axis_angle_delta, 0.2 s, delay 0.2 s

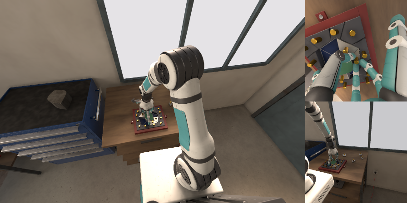R 509 142 50, 1 1 -100, 33 -94 -1, 17, tips 0 -16 146, 108 -35 133, 10 13 146, -10 13 147, -106 -34 135. Base. Camera 17 176 804, 61 -10 -79, -16 -99 0

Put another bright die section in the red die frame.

position: 0.6 -1.6 2.7; rotation: -0.04 -0.09 1.00 0.5; gripper: 1.6; thumb: 0.0 0.0 0.0; index: 0.4 -0.1 -0.4; middle: 0.0 0.0 0.0; ring: 0.0 -0.1 -0.1; little: -0.7 -0.2 -0.6
base: 0.0 0.0 0.0
